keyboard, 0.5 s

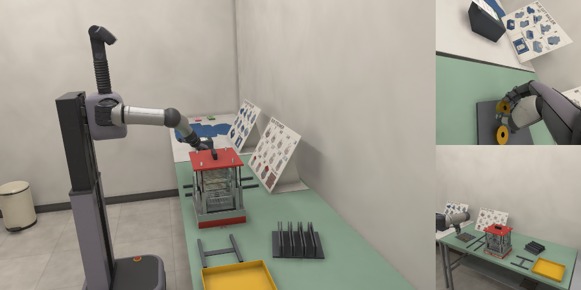R -126 672 1930, 0 100 0, 73 0 68, 20, tips 13 23 104, 18 56 106, 3 56 105, -11 49 102. Base. Camera 1503, -2 29 96, 100 6 0

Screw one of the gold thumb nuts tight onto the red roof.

> d27 r66 s96 q3 x15 thumb 1 6 -4 index 0 -4 -2 middle 0 -3 -1
